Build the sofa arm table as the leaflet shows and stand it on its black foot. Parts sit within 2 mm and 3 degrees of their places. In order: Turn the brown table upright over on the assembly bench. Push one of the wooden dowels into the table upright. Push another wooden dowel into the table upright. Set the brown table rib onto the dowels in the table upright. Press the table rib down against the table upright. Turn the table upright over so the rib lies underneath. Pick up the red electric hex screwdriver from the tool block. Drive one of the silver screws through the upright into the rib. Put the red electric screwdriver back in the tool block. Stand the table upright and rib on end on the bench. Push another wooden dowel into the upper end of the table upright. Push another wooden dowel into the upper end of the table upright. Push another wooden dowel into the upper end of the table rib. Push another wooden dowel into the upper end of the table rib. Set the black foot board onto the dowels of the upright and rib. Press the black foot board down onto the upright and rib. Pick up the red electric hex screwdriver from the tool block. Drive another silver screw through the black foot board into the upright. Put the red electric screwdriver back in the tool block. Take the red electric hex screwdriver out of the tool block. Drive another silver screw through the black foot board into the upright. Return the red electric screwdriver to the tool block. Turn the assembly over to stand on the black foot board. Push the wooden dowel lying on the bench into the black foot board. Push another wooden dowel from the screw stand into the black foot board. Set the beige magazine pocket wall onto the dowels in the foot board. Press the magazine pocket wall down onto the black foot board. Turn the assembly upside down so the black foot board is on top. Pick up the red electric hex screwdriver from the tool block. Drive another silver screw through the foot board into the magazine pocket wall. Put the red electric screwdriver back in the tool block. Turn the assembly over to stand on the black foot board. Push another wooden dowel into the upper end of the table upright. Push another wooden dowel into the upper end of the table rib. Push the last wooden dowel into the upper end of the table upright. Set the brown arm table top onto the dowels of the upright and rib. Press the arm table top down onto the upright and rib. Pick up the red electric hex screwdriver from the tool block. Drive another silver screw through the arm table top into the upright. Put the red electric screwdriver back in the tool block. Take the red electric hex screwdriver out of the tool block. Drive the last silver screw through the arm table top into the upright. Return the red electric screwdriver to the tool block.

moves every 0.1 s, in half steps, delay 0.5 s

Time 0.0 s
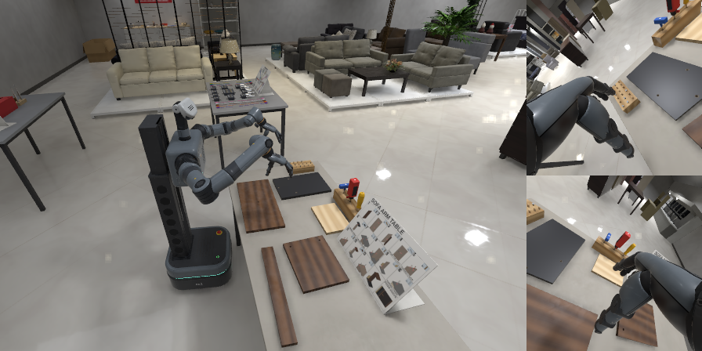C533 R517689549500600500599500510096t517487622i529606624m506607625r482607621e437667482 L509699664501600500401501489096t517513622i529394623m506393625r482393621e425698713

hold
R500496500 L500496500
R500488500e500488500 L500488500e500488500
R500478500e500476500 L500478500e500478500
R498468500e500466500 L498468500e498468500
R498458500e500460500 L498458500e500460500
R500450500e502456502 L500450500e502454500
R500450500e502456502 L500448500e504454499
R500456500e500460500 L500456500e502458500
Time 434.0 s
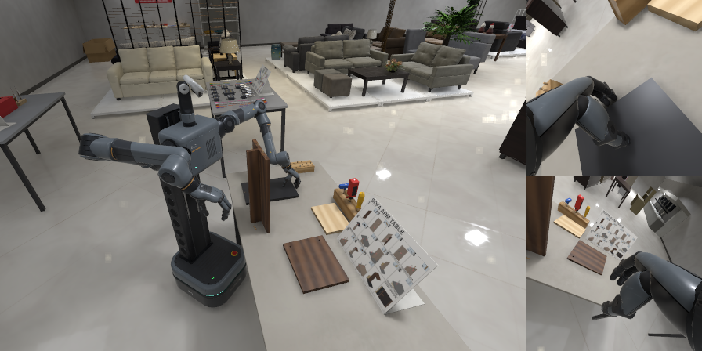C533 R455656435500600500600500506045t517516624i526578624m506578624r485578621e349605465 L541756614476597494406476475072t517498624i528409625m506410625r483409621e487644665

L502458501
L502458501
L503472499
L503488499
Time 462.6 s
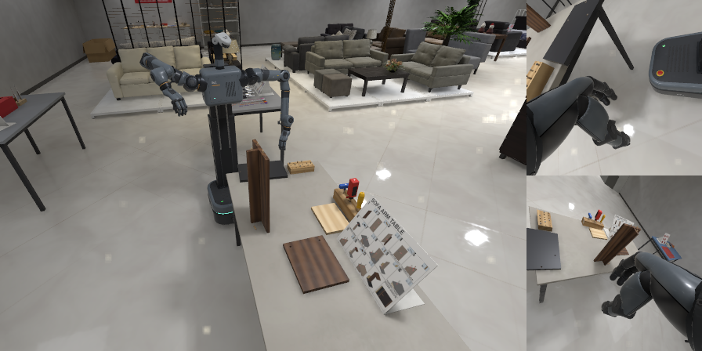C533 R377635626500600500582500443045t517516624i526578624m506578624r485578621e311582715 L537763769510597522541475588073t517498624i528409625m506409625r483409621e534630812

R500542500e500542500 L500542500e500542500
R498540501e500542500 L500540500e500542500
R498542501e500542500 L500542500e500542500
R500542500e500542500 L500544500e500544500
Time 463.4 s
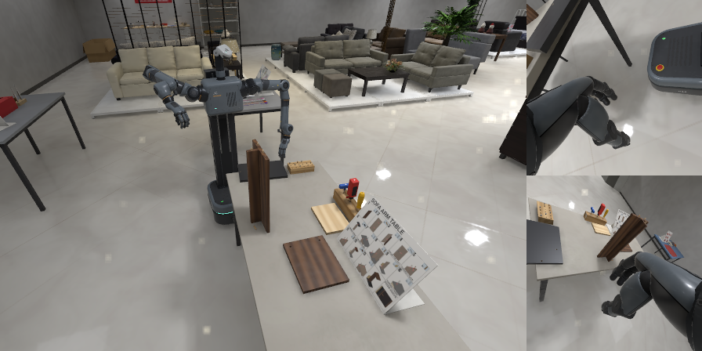C533 R377654626500600500582500443045t517516624i526578624m506578624r485578621e311603715 L537782769510597522541476588073t517498624i528409625m506409625r483409621e534651812

R500542500e500542500 L500542500e500542500
R500542500e500542500 L500542500e500542500
R501542502e500542500 L500540500e500540500
R500540500e500540500 L500540500e500540500
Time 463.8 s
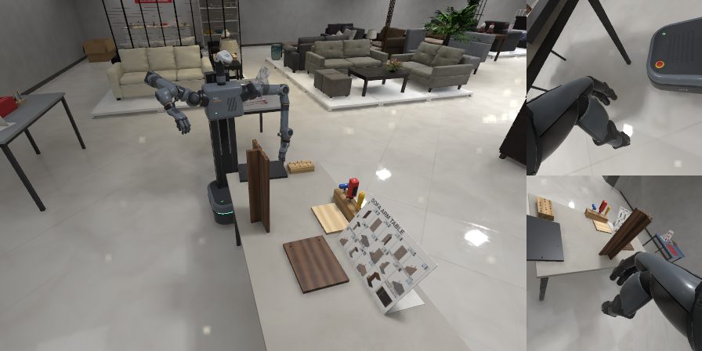C533 R377662626500600500582500443045t517516624i526578624m506578624r485578621e311610715 L537791769510597522541476588073t517498624i528409625m506409625r483409621e534658812

R500540500e500540500 L500542500e500542500
R500538500e500540500 L500538500e500540500
R500540500e500540500 L500540500e500540500
R500540500e500540500 L500538500e500540500
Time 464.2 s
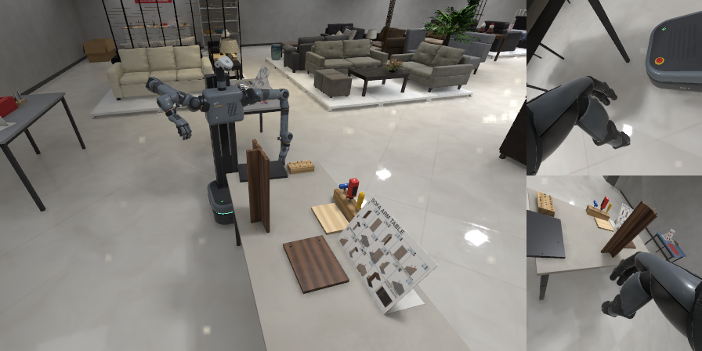C533 R377673626500600500582500443045t517516624i526578624m506578624r485578621e311621715 L537801769510597522541476588073t517498624i528409625m506409625r483409621e534670812

R500538500e500540500 L500536500e500538500
R500530500e500540500 L500532500e500532500
R500522500e500534500 L500524500e500524500
R500514500e500522500 L500514500
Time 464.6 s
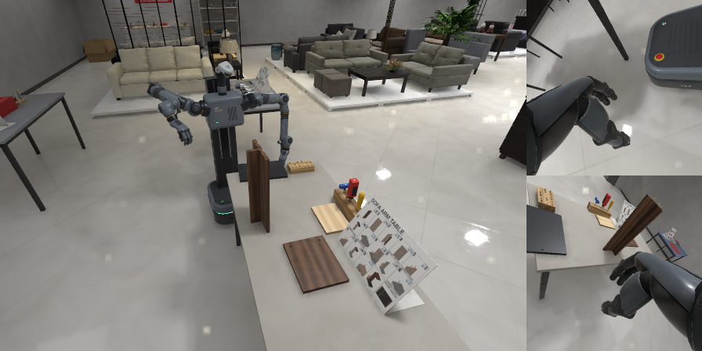C533 R377682626500600500582500443045t517516624i526578624m506578624r485578621e311630715 L537810769510597522541476588073t517498624i528409625m506409625r483409621e534679812

R500508500 L500506500
hold
hold
hold
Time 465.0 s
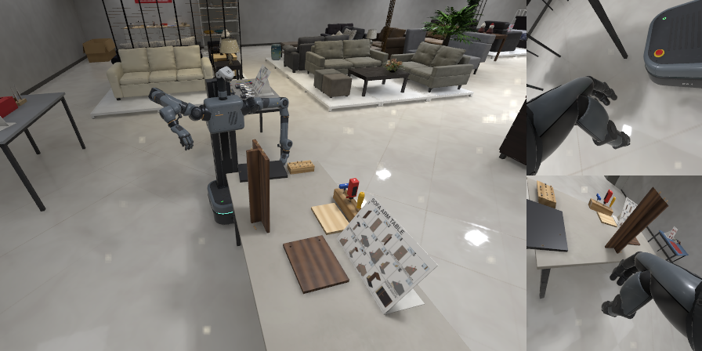C533 R377689626500600500582500443045t517516624i526578624m506578624r485578621e311639715 L537818769510597522541476588073t517498624i528409625m506409625r483409621e534686812

hold
E493502
E471509
E440519
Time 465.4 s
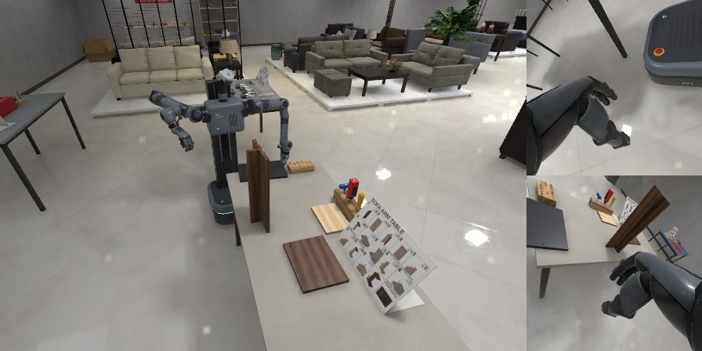C533 R377691626500600500582500443045t517516624i526578624m506578624r485578621e311640715 L537819769510597522541475588073t517498624i528409625m506409625r483409621e534686812

E412527
E400531
E408528
E435520
hold
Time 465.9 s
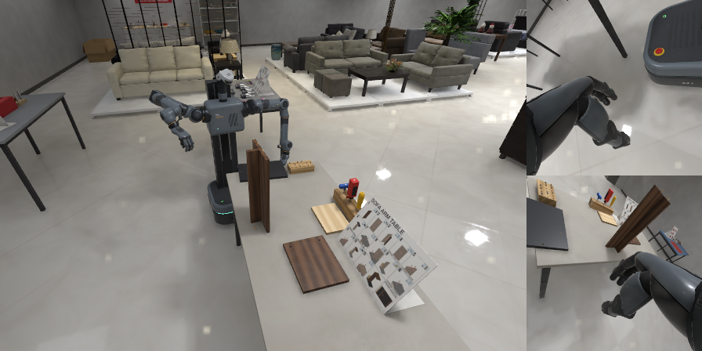C533 R377691626500600500582500443045t517516624i526578624m506578624r485578621e311640715 L537819769510597522541476588073t517498624i528409625m506409625r483409621e534686812

hold
hold
hold
hold
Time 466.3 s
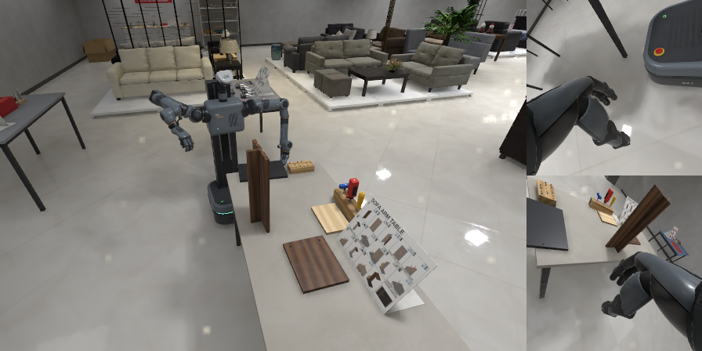C533 R377691626500600500582500443045t517516624i526578624m506578624r485578621e311640715 L537819769510597522541476588073t517498624i528409625m506409625r483409621e534686812

hold
L489496483503494487500t500499500i500501500m500501500r500501500
L479492466505490473500t500493500i499506500m500507500r501507500
L474488460503488466500t500488500i499512500m500512500r501512500
L474484457497486466500t500488500i499512500m500512500r501512500
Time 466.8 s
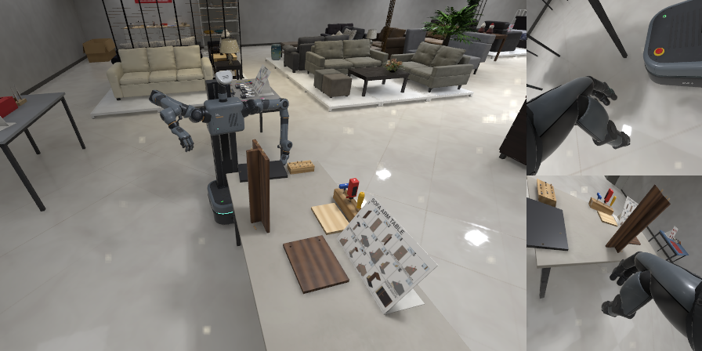C533 R377691626500600500582500443045t517516624i526578624m506578624r485578621e311640715 L537819769510597522541476588073t517498624i528409625m506409625r483409621e534686812

L476482454490486468500t500495500i499506500m500502500r500505500
L479480451486488470500t501489499i500506499m500503499r500505500
L479478451479488472500t500501500i500502500m500503500r500502500
L476476448474488475500t500497500i500503500m500505500r500503500
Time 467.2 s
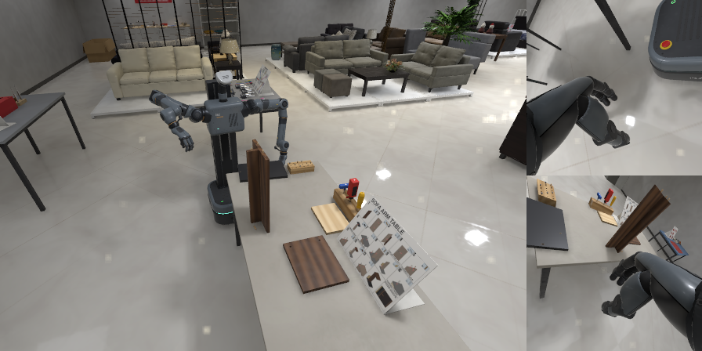C533 R377691626500600500582500443045t517516624i526578624m506578624r485578621e311640715 L534817763524594525530468590061t517492624i527415625m506415625r484415621e531689817

L476474451468490479500t501486498i499509499m500505500
L476472451466492482500t500499500i500501500m500501500
L475472452466494484500t500501500e400552531
L475470452465496486500
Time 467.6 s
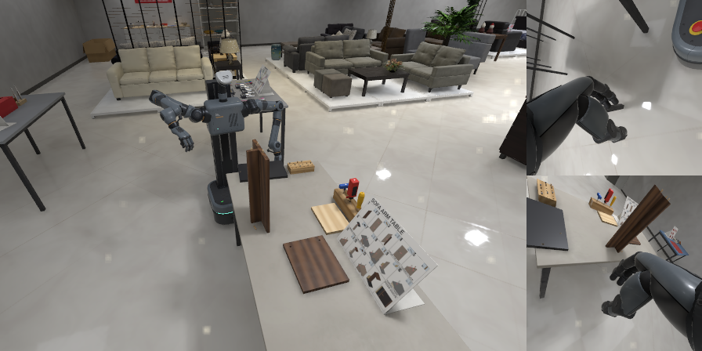C533 R377691626500600500582500443045t517516624i526578624m506578624r485578621e311640715 L530813752543588520514472595043t517482623i526424624m506421624r485422621e520699827

R500500500 L474470457464498490500
L473470461464498493500e410532508
L471472463464500496500e480508502
L471474463463502497500e538492495
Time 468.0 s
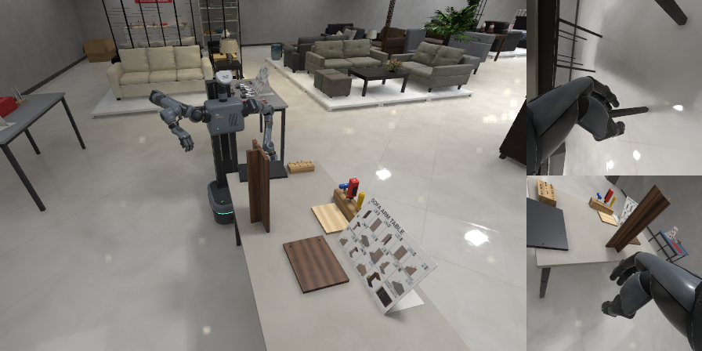C533 R377691626500600500582500443045t517516624i526578624m506578624r485578621e311640715 L526807742553585504505492600034t517477623i526428624m506425624r485424621e504710834

L472472466462504499500
L470468467463506500500
L469468471463506503500
L469468471463506503500
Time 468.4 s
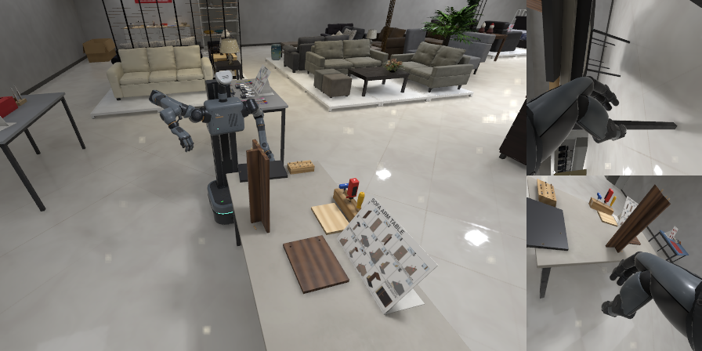C533 R377691626500600500582500443045t517516624i526578624m506578624r485578621e311640715 L520800733560579484502518598041t517482623i526425625m506424624r485424621e482719838

L469468474465508504500
L469468474464508506500
L470468477464508506500
L468466479464510506500
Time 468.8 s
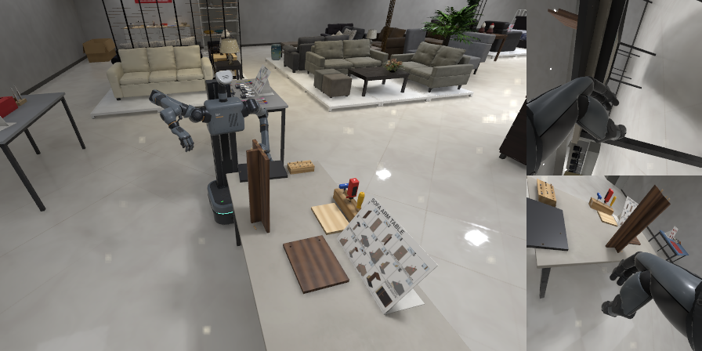C533 R377691626500600500582500443045t517516624i526578624m506578624r485578621e311640715 L514792724560570461505545589041t517482623i526425625m506424624r485424621e492717836

L469468481465512507500
L470470483467512509500
L470470485468514510500
L471470488468514510500e509516484
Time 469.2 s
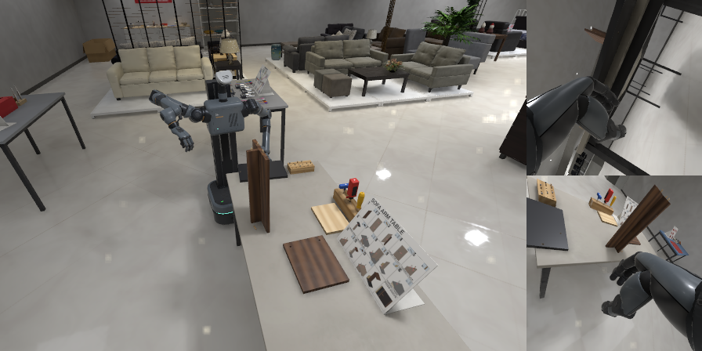C533 R377691626500600500582500443045t517516624i526578624m506578624r485578621e311640715 L506784717554556438508571570041t517482623i526425625m506424624r485424621e500718831

L472470490468514510500e504518483
L472470490469516508500
L472472490469516508500
L471474491470516511500e516518469
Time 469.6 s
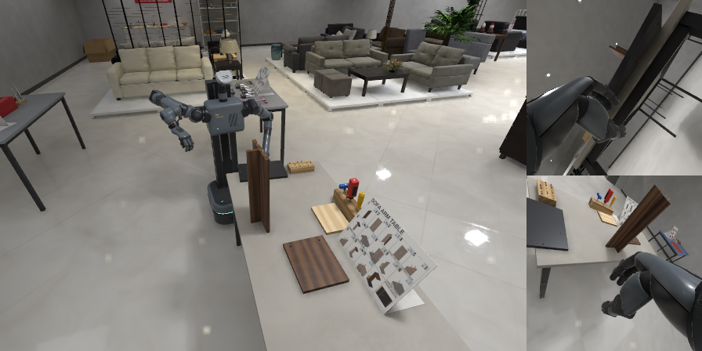C533 R377691626500600500582500443045t517516624i526578624m506578624r485578621e311640715 L500777713546543422508585552041t517482623i526425625m506424624r485424621e503721828

L472472492470518511500e524518462
L473472488469518508500e526518457
L482478469475514508500e523524448
L490484453482508506500e513526451
